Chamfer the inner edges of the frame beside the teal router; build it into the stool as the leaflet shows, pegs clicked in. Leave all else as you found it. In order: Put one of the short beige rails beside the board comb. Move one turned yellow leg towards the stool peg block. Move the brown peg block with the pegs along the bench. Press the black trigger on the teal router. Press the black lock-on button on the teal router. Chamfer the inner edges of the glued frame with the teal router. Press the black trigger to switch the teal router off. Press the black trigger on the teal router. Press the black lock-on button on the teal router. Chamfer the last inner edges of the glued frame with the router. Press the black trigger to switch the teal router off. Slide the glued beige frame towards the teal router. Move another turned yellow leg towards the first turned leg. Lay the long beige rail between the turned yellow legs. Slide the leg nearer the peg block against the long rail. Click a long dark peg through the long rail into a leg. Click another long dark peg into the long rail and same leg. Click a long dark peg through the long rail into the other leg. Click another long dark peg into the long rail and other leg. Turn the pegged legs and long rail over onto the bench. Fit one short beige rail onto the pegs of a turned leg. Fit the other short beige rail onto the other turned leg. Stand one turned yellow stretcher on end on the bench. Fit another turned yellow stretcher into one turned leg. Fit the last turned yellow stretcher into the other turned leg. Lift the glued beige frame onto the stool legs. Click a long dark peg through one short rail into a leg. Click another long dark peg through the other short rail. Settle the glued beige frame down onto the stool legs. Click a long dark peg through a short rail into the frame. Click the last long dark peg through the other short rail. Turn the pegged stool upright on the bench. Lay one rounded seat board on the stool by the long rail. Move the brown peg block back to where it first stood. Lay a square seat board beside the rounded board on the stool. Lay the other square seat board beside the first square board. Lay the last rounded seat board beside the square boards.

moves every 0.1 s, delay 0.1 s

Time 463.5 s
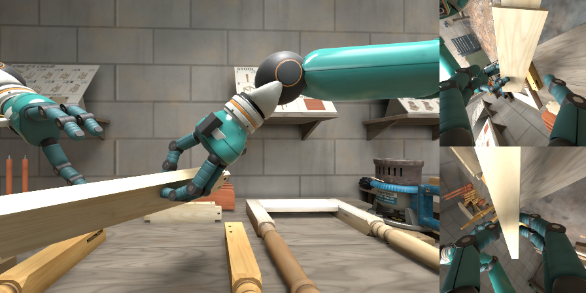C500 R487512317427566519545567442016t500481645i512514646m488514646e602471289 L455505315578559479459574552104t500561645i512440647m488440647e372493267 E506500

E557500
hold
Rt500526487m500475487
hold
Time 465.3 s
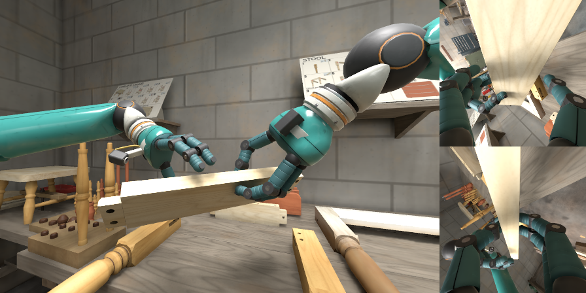C500 R511512318435566537529567432016t500481645i512514646m488514646e615471260 L492516317571557458474576560104t500561645i512440647m488440647e391501300 E521500

hold
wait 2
Lt500493500i500505500m500505500
hold
Lt500495500m500505500
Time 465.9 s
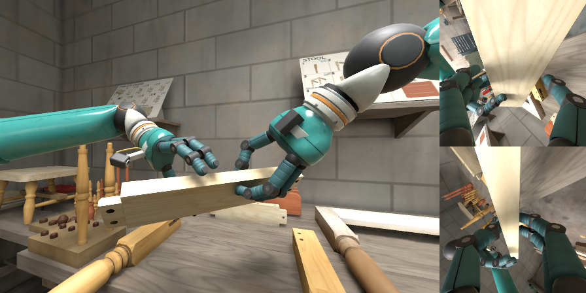C500 R511512318435566537529567432016t500481645i512514646m488514646e615471260 L492517316571557459474576560098t500558645i512442647m488442646e391501300 E521500

Li500505500m500505500
Li500505500m500505500
Lt500499500i500505500m500505500
Lt500497500i500505500m500506500
Lt500496500i500505500m500505500
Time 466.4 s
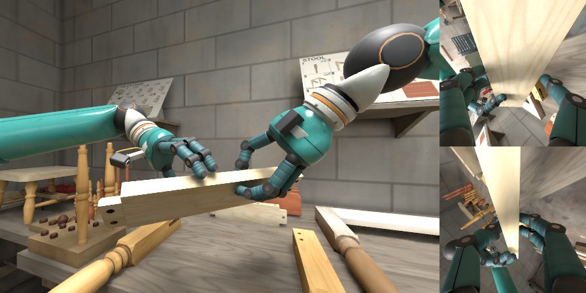C500 R511512318435566537529567432016t500481645i512514646m488514646e615471260 L492517316571557459474576560089t500555645i512449647m488449646e391501300 E521500

Lt500496500i500505500m500505500
Lt500497500i500505500m500505500
Lt500497500i500505500m500505500
Lt500501500i500505500m500501500
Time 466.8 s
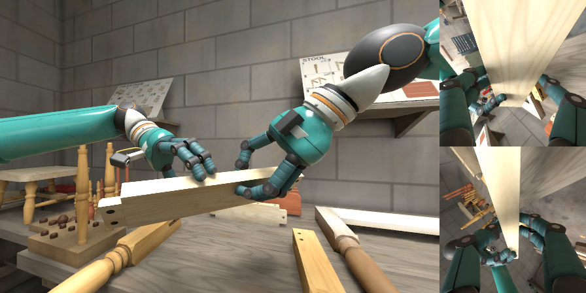C500 R511512318435566537529567432016t500481645i512514646m488514646e615471260 L492517316571557459474576560080t500551645i512454647m488454646e391501300 E521500

Lt500494500m500504500
Lt500481499i500513499m500514499
Lt500468495i500522497m500523497
Lt500466494i500525496m500526496
Lt500465493i500528495m500529495
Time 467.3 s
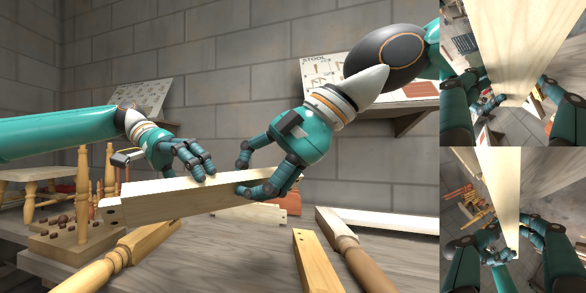C500 R511512318435566537529567432016t500481645i512514646m488514646e615471260 L492517316571557459474576560075t500548645i512456647m488456646e391501300 E521500

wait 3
Rt500514495i500488495m500486494
Rt500501500i500499500m500499500
Rt500499500i500501500m500501500
R500500500t500497500i500502500m500502500
Rt500497499i500503499m500503499
Rt500492500i500510500m500510500
Rt500484500i500520499m500520499
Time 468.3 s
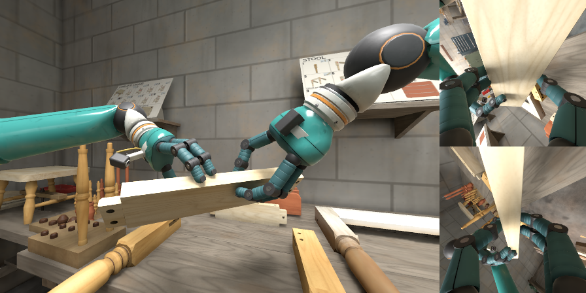C500 R511512318434565538529568432023t500478645i512518647m488518647e615471260 L492517316571557459474576560074t500548645i512456647m488456646e391501300 E521500

Rt500477501i500531499m500526500
Rt500483500i500528497 Li500530495m500520497
Rt500491500i500512500m500510500
Ri500499501
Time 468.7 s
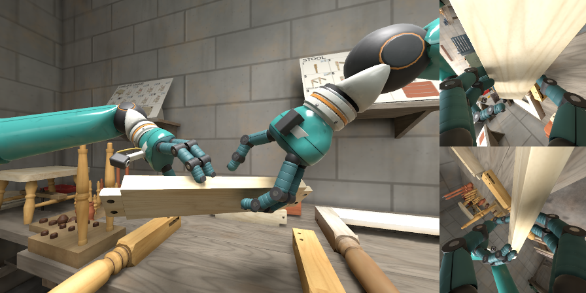C500 R511512318434565538528568432069t500458646i512546646m488541647e615471260 L492517316571557459474576560071t500547645i512456647m488462646e391501300 E521500

L500499500
hold
Ri500498500
hold
